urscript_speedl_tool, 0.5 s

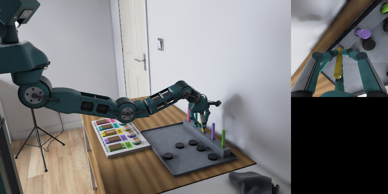R 248 531 1096, 21 97 14, -80 26 -54, 9, tips 0 -12 152, 12 7 152, -10 6 153. Base. Camera 618, -2 32 95, 100 6 0

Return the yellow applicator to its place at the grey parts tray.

speedl(in_tool([0.003, -0.006, 0.036, 0.00, 0.00, 0.00]), a=5)
rq_move(255)
set_thumb([0.000, -0.003, 0.000])
set_index([0.002, 0.002, 0.000])
set_middle([-0.002, 0.000, 0.000])
set_base([0.000, 0.000, 0.000])
